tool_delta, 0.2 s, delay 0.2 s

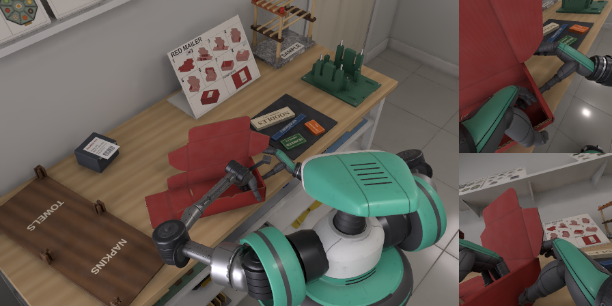R 105 1260 1174, -94 33 -7, -27 -60 75, 93, tips 15 -7 125, 21 101 125, 4 100 125, -12 101 122, -28 100 105. L 96 1293 1075, 41 91 -12, 22 -23 -95, 65, tips 15 -9 124, 21 -89 125, 4 -90 125, -12 -87 122, -27 -87 110. Base. Camera 1330, 0 71 70, 100 0 0

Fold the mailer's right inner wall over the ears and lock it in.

R499500498500500500501t501500500i500500500m500501500r500500500l500501500 L499500498500500499506t500506500i500499500m500500500r500496500l499495498 B500500500
